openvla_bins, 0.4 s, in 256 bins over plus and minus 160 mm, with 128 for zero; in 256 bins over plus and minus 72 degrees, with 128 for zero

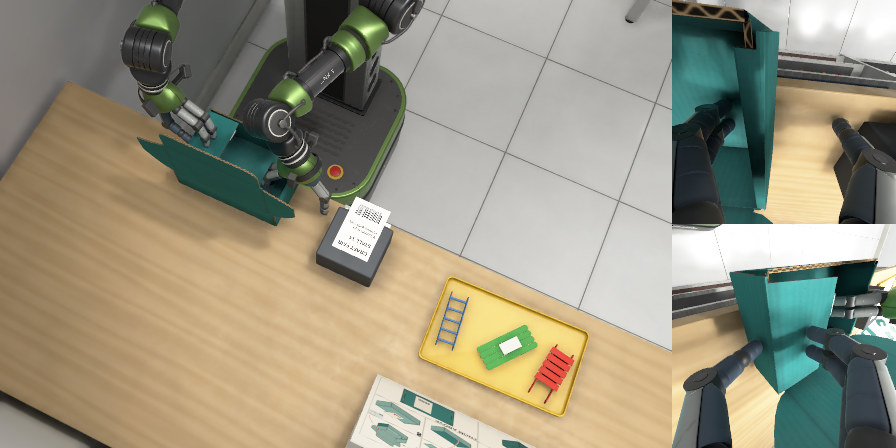R -283 -177 1548, 49 64 60, 74 6 -67, 48, tips 0 -33 145, 12 32 146, -12 31 146. L -82 -57 1570, -10 46 88, 91 41 -11, 110, tips 0 64 146, 12 -64 147, -12 -63 147. Base. Camera 1489, 2 -32 -95

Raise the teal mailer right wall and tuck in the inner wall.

132 136 140 132 101 147 113 128 128 128 128 130 129 128 128 128 128 128 128 128 128 128 217 128 128 128 128 129 128 128 128 128 128 128 128
